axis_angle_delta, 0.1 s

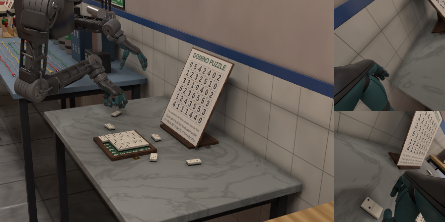R 254 50 42, 1 -1 -100, 94 -35 2, 18, tips 17 24 107, 17 70 108, 6 43 74, -10 40 66. L 295 353 155, 0 0 -100, -100 0 0, 96, tips 15 12 123, 21 -106 124, 4 -106 125, -13 -107 122. Camera 586 -1941 755, -5 94 -34, 100 6 2

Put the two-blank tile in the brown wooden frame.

right position: -0.1 2.0 -1.1; rotation: 0.09 0.16 -0.98 3.8; gripper: 1.8; thumb: 0.0 0.0 0.0; index: 0.0 0.0 0.0; middle: 0.0 0.0 0.0; ring: 0.0 0.1 -0.1
left position: 0.0 0.0 0.0; rotation: -0.92 -0.12 -0.37 0.1
